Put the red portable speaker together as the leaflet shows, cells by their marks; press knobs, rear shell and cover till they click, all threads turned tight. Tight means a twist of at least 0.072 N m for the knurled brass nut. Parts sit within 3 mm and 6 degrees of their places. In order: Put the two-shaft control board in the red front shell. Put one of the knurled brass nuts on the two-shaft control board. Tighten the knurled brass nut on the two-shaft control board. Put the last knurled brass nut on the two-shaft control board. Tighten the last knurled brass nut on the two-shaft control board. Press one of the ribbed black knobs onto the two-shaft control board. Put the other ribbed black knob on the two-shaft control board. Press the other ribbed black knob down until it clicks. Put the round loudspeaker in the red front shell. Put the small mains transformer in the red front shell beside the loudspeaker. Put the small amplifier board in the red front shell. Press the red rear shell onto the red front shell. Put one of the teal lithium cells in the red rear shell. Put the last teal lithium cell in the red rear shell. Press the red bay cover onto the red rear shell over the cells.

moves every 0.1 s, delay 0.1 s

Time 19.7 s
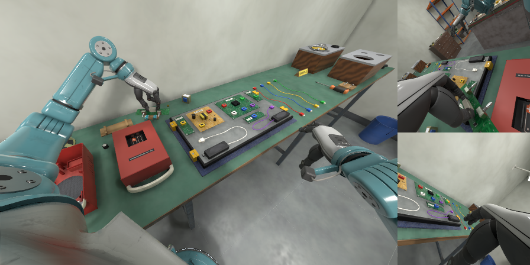C547 R579582318512591541525458587096t515488623i521606624m504606625e604586226 L453580364500600500400500502009t515469624i515436625m507455562e398564314 E529546

hold
hold
hold
B498499504
B493496514
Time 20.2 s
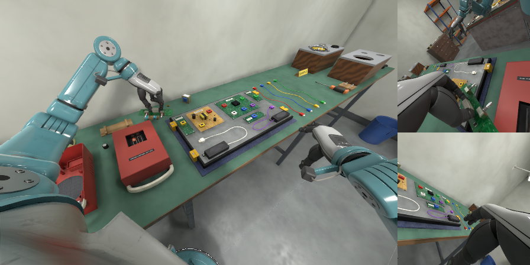C547 R579582318512591541525458587096t515488623i521606624m504606625e604586226 L455580363500600500400500504009t515469624i515436625m507455562e400565315 E529546

B486492527
L500499499 B479488541
B473484553
B468481563
B465479569
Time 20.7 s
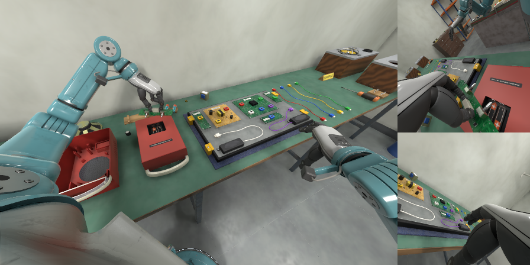C547 R579582318512591541525458587096t515488623i521606624m504606625e605586225 L455580363500600499400500504009t515469624i515436625m507455562e402565319 E529546

B464478572
B465478571
B467480568
B470482562
B474484553
